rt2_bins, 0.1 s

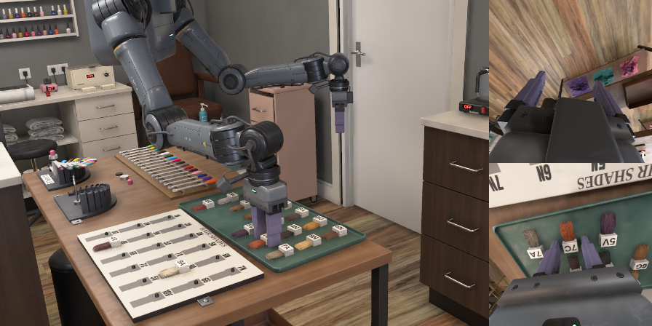R 442 -611 19, 0 0 -100, -63 78 0, 41. L 614 183 56, 0 0 -100, 0 -100 0, 94. Base. Camera 573 -1651 511, -15 94 -30, 99 14 -7

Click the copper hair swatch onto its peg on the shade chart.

0 128 128 128 128 128 128 252 128 128 128 128 128 128 0 128 128 128
